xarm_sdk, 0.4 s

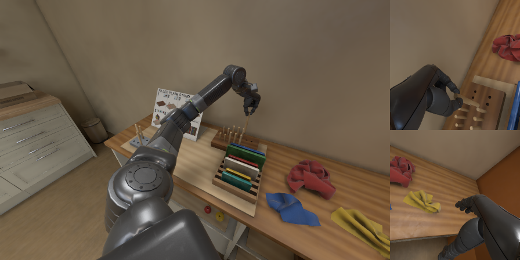R 504 -190 312, 0 0 -100, 100 0 0, 96, tips 15 -12 123, 21 106 124, 4 106 125, -13 107 122, -28 104 102. L 568 438 289, 5 -1 -100, -98 17 -6, 1, tips 16 -34 124, 17 -56 125, 7 -45 64, -10 -43 57, -22 -42 52. Base. Head 60 36. Camera 47 76 613, 40 70 -59, 86 -51 -2
right.set_servo_cartesian([503.7, -189.8, 311.8, -179.8, 0.1, 90.0])
right.set_gripper_position(850)
right.move_thumb(14.9, -12.0, 123.1)
right.move_index(21.1, 105.6, 124.2)
right.move_middle(3.9, 106.3, 125.3)
right.move_ring(-12.5, 106.7, 121.6)
right.move_little(-28.1, 104.4, 102.2)
left.set_servo_cartesian([568.5, 438.4, 289.0, -176.8, -0.1, -99.6])
left.set_gripper_position(12)
left.move_thumb(15.6, -34.4, 124.2)
left.move_index(16.6, -56.4, 125.5)
left.move_middle(6.7, -45.1, 63.6)
left.move_ring(-10.2, -43.0, 56.8)
left.move_little(-22.0, -41.7, 51.9)
base.move(0.0, 0.0, 0.0)
head.move(59.6, 35.8)

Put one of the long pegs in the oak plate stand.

right.set_servo_cartesian([502.7, -189.4, 312.2, -179.9, 0.0, 90.0])
left.set_servo_cartesian([586.7, 426.7, 202.2, -176.6, 0.1, -100.1])
left.set_gripper_position(0)
left.move_thumb(16.4, -48.9, 120.0)
left.move_index(18.5, -43.4, 120.4)
left.move_middle(6.7, -45.3, 63.2)
left.move_ring(-10.2, -43.0, 55.8)
left.move_little(-21.6, -41.7, 51.8)
base.move(-0.1, 0.2, 0.0)
